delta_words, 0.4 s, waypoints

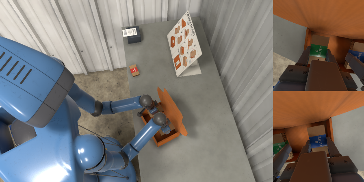R 91 1504 527, 19 98 10, 45 0 -89, 54. L 29 1504 652, 25 96 13, 45 0 -89, 54. Base. Camera 2404, -6 88 47, 100 6 0

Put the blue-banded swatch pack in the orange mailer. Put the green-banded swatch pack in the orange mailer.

R down 33 close 2 L down 32 near 1 tipaway 0 close 3 B500500500
